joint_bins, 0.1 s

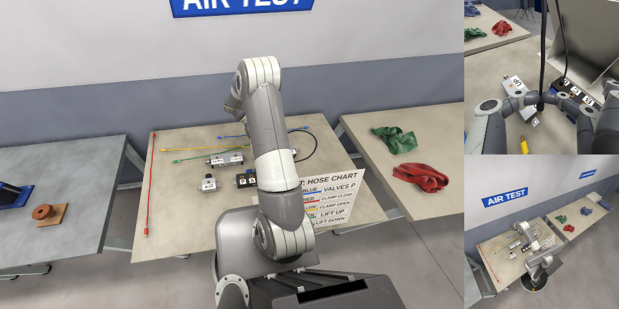R joints -3 51 1 93 -70 105 -147, 483 -140 151, -58 -63 -51, -74 68 1, 2, tips 0 -15 159, 30 115 165, 0 10 161, -30 115 165. Torso joints 843. Base. Camera 9 145 849, 54 -9 -84, -16 -99 0

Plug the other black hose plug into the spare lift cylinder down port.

128 138 122 120 124 133 125 0 128 128 128 128 128 128 128 128 128 128 128 128 128 128 128 128
